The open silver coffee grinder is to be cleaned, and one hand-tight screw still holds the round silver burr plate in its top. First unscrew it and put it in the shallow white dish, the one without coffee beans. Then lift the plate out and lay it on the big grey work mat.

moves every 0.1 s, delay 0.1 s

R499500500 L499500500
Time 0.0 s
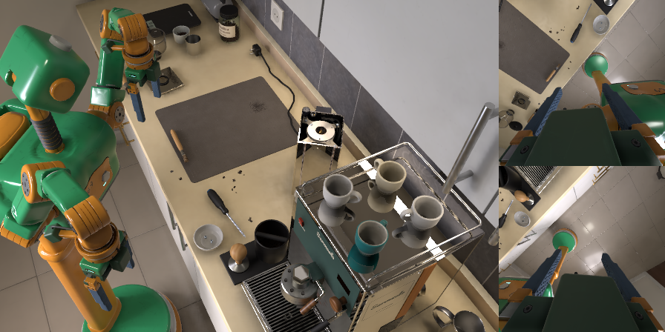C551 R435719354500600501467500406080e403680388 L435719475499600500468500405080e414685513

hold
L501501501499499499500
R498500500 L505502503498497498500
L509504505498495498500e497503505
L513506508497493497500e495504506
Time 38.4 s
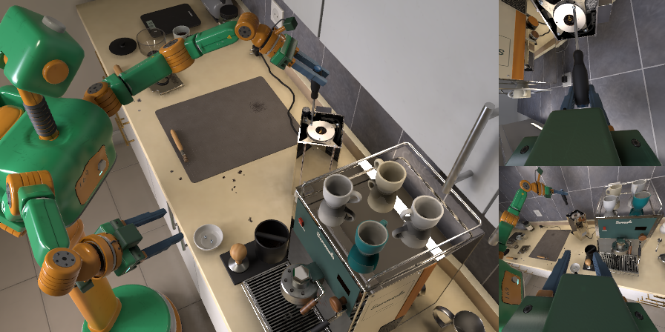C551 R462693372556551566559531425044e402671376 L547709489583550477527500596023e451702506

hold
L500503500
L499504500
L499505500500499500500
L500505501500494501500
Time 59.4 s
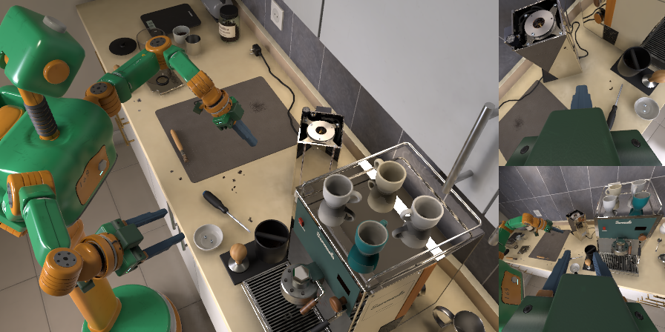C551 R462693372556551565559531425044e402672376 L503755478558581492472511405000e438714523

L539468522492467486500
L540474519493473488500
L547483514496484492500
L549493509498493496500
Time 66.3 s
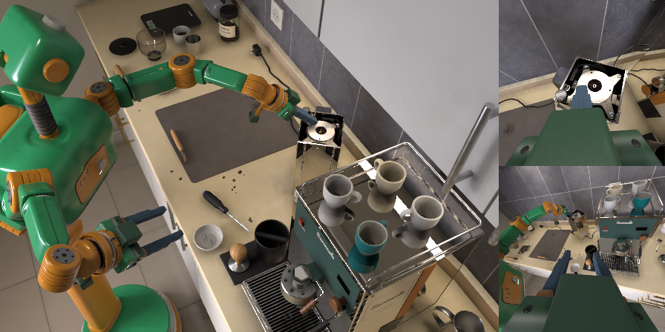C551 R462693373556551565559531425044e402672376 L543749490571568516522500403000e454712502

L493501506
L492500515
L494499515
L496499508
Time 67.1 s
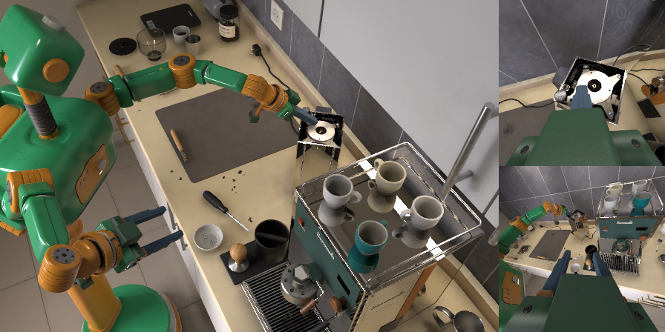C551 R462693373556551565559531425044e402672376 L544749489571568516522500403000e455712502

L493501507
L492500516
R495499503 L494499515
L496499508
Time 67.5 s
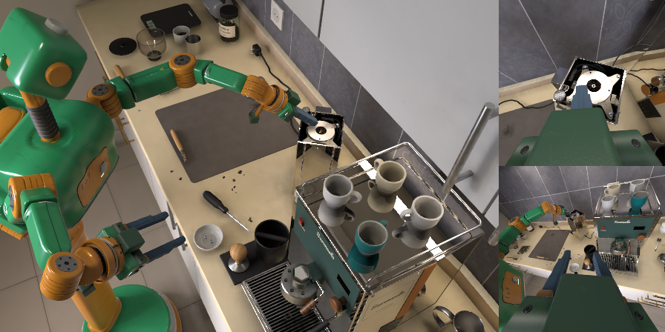C551 R463693370556551566559532426044e402671376 L543749491572568516522500402000e453713505

L500499496
L503500486
L501502486
L497501494
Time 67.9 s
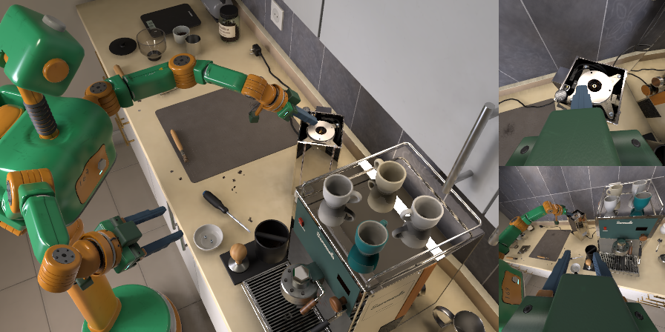C551 R462693373556551565559531425044e402672376 L543749490571568516522500403000e454712502

R498500499 L493501506
L492500515
L494499515
L496499510
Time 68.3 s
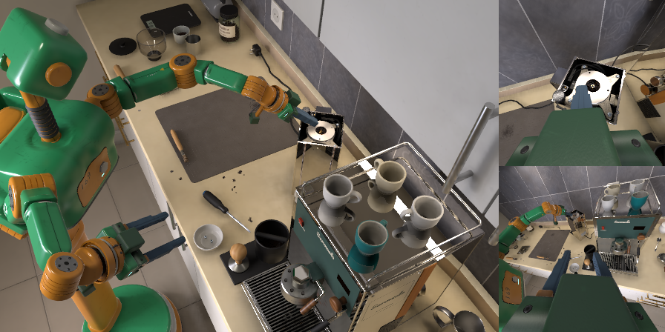C551 R463693370556551566559532425044e402671376 L543750490572568516521500402000e453713505

L499499499
L502500487
L501501486
L498501492
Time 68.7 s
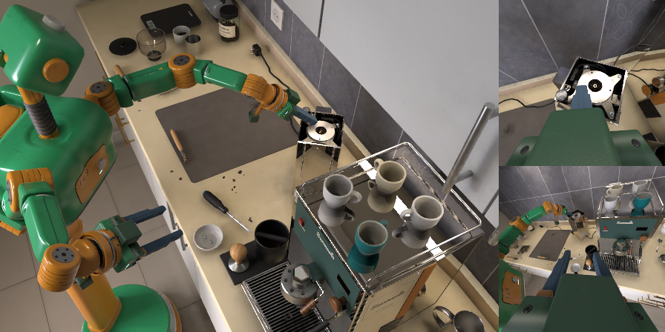C551 R462693373556551565559531425044e402671376 L543749490571568516522500403000e454713502

L496501497
hold
hold
hold
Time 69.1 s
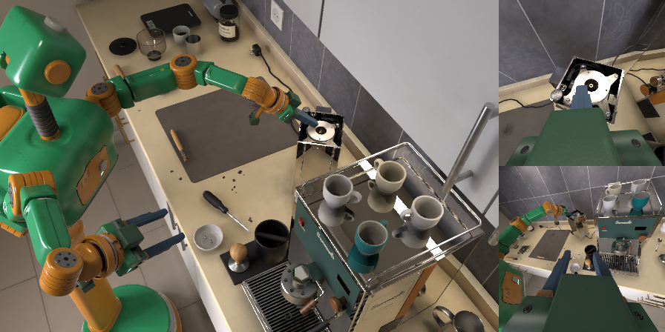C551 R462693372556551565559532425044e402672376 L544750489571568516522500402000e454713502

L494500508
L493500515
L494499515
L496499508
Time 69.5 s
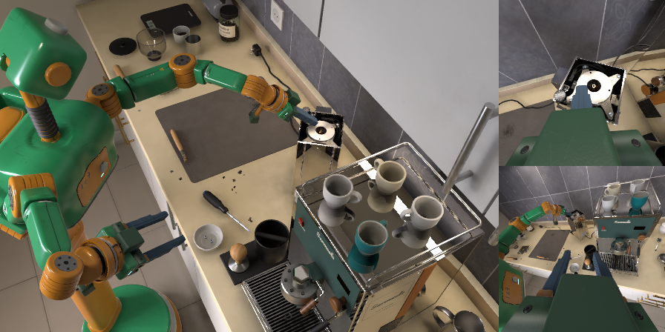C551 R463693371556551566559532426044e402671376 L543749491572568516522500402000e453713505

L500499497
R499501500 L503500486
L501501486
L497501494
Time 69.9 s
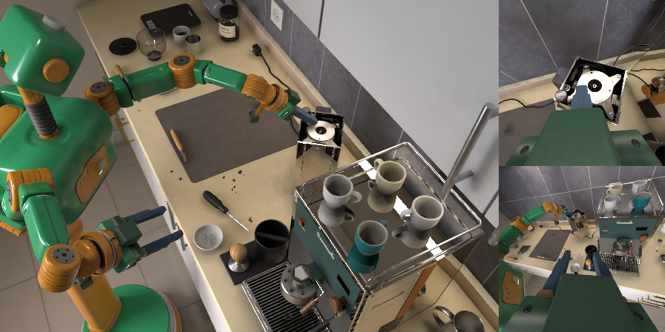C551 R462693373556551565559531425044e402672376 L543749490571568516522500403000e454713502

L494501506
L492500515
L494499515
L497499508
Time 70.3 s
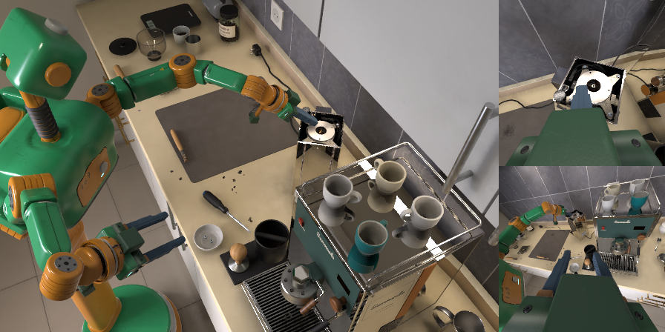C551 R463693370556551566559532426044e402671376 L543749490572568516522500402000e453713505

R497499504 L500499497
L502500486
L501501486
L497501495
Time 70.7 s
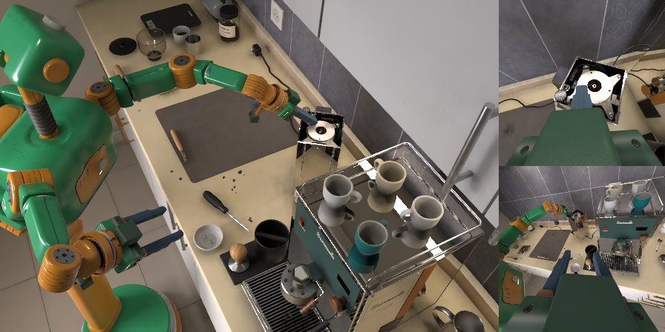C551 R462693373556551565559531425044e402672376 L544749490571568516522500403000e455713502

L494501507
L492500516
L494499515
L496499508
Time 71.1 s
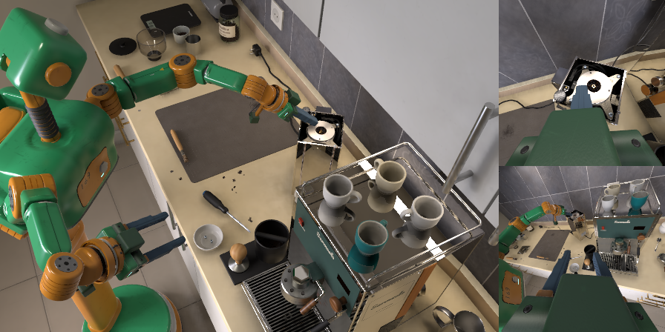C551 R463693370556551566559532426044e402672376 L543749491572568516522500402000e453713505

L500499496
L503500485
L501501486
L497501495
